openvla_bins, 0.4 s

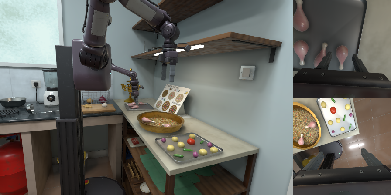R 98 -90 695, -5 98 19, 17 19 -97, 110. L -107 50 1515, 9 97 23, 30 19 -93, 60. Base. Camera 410, 5 -98 -19

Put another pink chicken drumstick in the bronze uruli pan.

128 128 128 128 128 128 255 127 148 131 128 121 127 138 128 128 128
